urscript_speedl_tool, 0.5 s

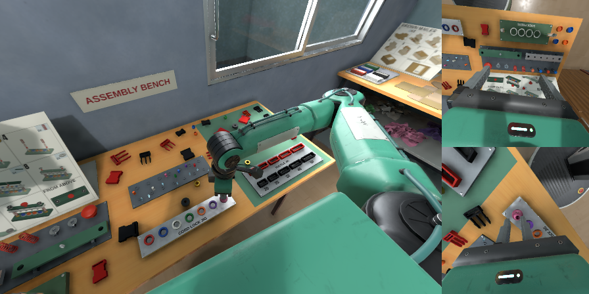R 10 515 270, 0 100 -1, -6 -1 -100, 23. L -503 283 55, 1 100 -1, -91 0 -42, 110. Base. Camera 569, 0 74 68, 100 0 0

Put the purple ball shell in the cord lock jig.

speedl(in_tool([-0.025, -0.142, -0.008, 0.00, 0.00, -0.66]), a=5) # right
rq_move(189) # right
speedl(in_tool([0.000, 0.000, 0.000, 0.00, 0.00, 0.00]), a=5) # left
rq_move(0) # left
set_base([0.000, 0.000, 0.000])
